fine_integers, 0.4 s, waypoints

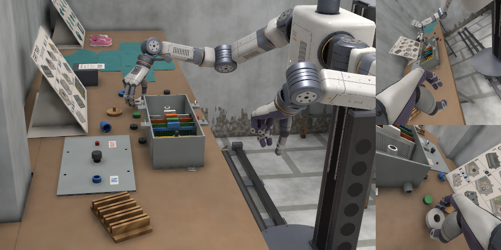R 645 -319 40, 0 0 -100, 72 69 0, 49, tips 15 15 124, 23 79 125, 6 79 125, -9 40 58, -21 40 52. L 381 480 219, 1 0 -100, -26 96 0, 35, tips 15 -22 125, 24 -71 125, 6 -72 126, -10 -40 66, -21 -39 59. Base. Camera 792 1525 752, -17 -90 -40, -98 18 3
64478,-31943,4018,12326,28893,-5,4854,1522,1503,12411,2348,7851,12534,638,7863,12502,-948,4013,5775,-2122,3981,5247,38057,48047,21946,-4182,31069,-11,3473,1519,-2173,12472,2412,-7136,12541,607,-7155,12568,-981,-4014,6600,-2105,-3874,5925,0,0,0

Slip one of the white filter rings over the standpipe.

61863,-26486,12056,12320,28895,0,3382,1597,3203,12122,2250,6958,12427,633,6969,12304,-1048,4136,5653,-2114,4062,5158,38032,48064,21950,-4183,31065,-14,3481,1539,-2149,12468,2420,-7225,12556,607,-7150,12571,-987,-4010,6610,-2078,-3877,5927,2,10,-1
